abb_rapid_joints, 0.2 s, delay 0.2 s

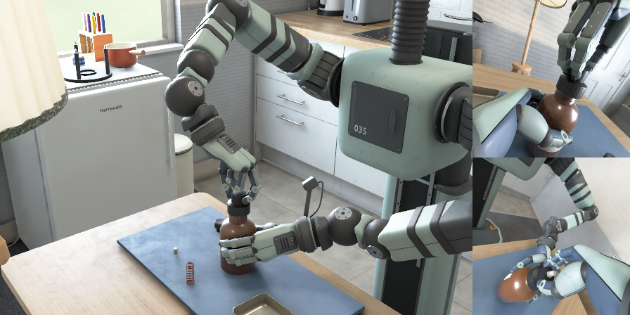R joints 129 16 43 85 6 -60 -99, 477 -22 963, 0 1 -100, -42 91 1, 20, tips 13 23 104, 20 55 105, 6 56 105, -8 36 47. L joints 87 40 53 123 -30 40 -28, 478 -20 873, 17 -92 -35, -98 -19 0, 60, tips 13 -5 105, 18 -78 105, 3 -78 105, -10 -77 102. Torso joints 646. Base. Camera 1004 659 1417, -56 -73 -40, -79 61 0
T_ROB_R: MoveAbsJ [129.1,16.0,42.6,85.3,6.3,-60.0,-98.8], vmax, fine, tool0;
T_ROB_R: g_MoveTo 19.9;
T_ROB_R: Set_thumb [12.7,23.0,104.1];
T_ROB_R: Set_index [20.1,54.8,104.8];
T_ROB_R: Set_middle [5.5,56.0,104.7];
T_ROB_R: Set_ring [-8.3,35.9,47.1];
T_ROB_L: MoveAbsJ [87.3,39.8,53.2,123.0,-29.7,39.6,-27.9], vmax, fine, tool0;
T_ROB_L: g_MoveTo 60.1;
T_ROB_L: Set_thumb [12.8,-5.2,104.8];
T_ROB_L: Set_index [17.6,-77.8,105.0];
T_ROB_L: Set_middle [3.3,-77.9,105.5];
T_ROB_L: Set_ring [-10.3,-77.5,102.1];
Set_torso [646.1];
Set_base [0.0,0.0,0.0];

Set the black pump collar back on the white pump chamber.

T_ROB_R: MoveAbsJ [128.5,15.9,42.2,85.3,6.0,-59.5,-99.2], vmax, fine, tool0;
T_ROB_R: g_MoveTo 5.2;
T_ROB_R: Set_thumb [13.6,35.3,100.8];
T_ROB_R: Set_index [19.2,49.3,103.4];
T_ROB_R: Set_middle [5.3,50.3,102.5];
T_ROB_R: Set_ring [-8.3,36.0,47.2];
T_ROB_L: MoveAbsJ [87.3,39.8,53.2,122.9,-29.5,39.6,-27.7], vmax, fine, tool0;
T_ROB_L: g_MoveTo 45.4;
T_ROB_L: Set_thumb [14.0,-37.7,99.5];
T_ROB_L: Set_index [16.1,-61.7,105.0];
T_ROB_L: Set_middle [3.3,-67.3,104.4];
T_ROB_L: Set_ring [-10.0,-72.4,102.2];
Set_base [0.0,-0.2,0.0];
